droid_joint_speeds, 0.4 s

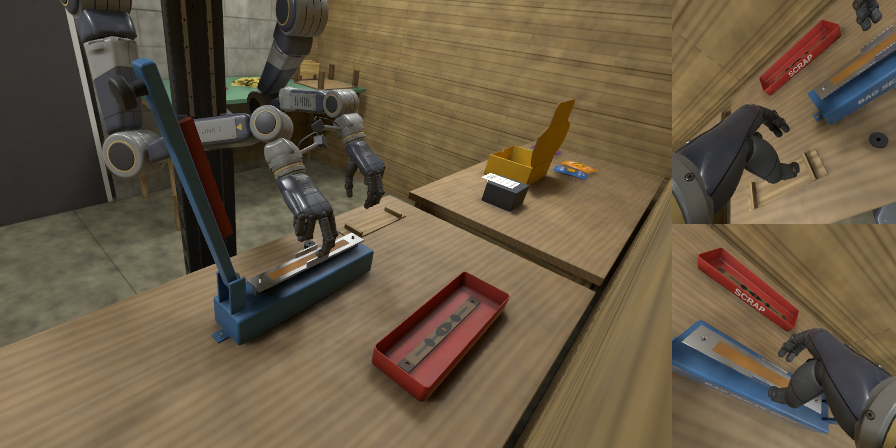R joints -19 21 -32 88 -13 -73 38, 459 79 923, 5 1 -100, 97 24 5, 50, tips 15 13 125, 24 78 126, 6 79 126, -10 42 58, -22 41 52. L joints 6 -29 14 128 8 -62 -2, 315 286 922, 0 0 -100, -97 -26 0, 51, tips 15 -14 125, 24 -80 126, 7 -80 126, -10 -40 66, -21 -39 59. Torso joints 694. Base. Camera 999 -230 1325, -72 48 -50, 50 86 10

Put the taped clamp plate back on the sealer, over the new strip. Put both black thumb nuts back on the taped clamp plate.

[0.00, 0.02, 0.01, 0.04, 0.01, -0.05, -0.02, 0.41, 0.000, 0.005, 0.002, -0.002, 0.000, 0.000, 0.003, -0.001, 0.000, 0.000, 0.002, 0.010, 0.001, -0.002, 0.013, 0.00, 0.00, 0.00, 0.00, 0.00, 0.00, 0.00, 0.47, 0.000, 0.000, 0.000, 0.000, 0.000, 0.000, 0.000, 0.000, 0.000, 0.000, 0.000, 0.000, 0.000, 0.000, 0.000, 0.000, 0.000, 0.000, 0.000]
